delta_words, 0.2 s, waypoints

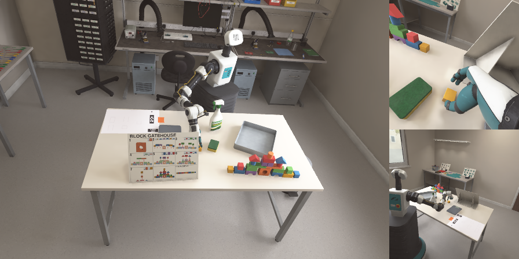R 154 1186 1300, 34 94 -1, -3 0 -100, 50, tips 15 14 125, 24 80 126, 6 80 126, -10 40 66, -22 39 60. Base. Camera 1256, 6 63 77, 100 -10 0

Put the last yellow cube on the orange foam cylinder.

R left 2 down 30 near 2 cw 1t500499500i500500500m500500500r500500500l500500500 B500500500
